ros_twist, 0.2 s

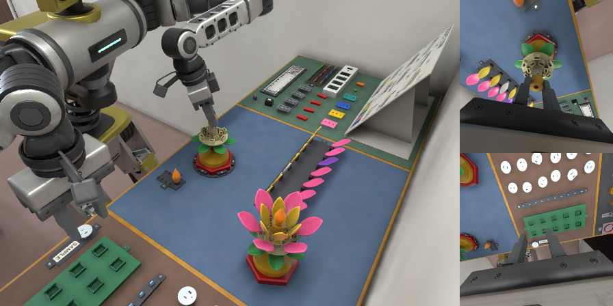R 300 -330 237, 0 0 -100, -21 -98 0, 38. L 307 88 153, 25 17 -95, -54 84 0, 24. Base. Camera 607 -522 633, -28 69 -66, 92 39 1

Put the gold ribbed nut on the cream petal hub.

right_twist: {linear: {x: 0.000, y: 0.000, z: 0.000}, angular: {x: 0.00, y: 0.00, z: 0.00}}
right_gripper: {position: 0.038}
left_twist: {linear: {x: 0.000, y: -0.002, z: -0.050}, angular: {x: 0.00, y: 0.00, z: 0.00}}
left_gripper: {position: 0.019}
cmd_vel: {linear: {x: 0.000, y: 0.000}, angular: {z: 0.00}}
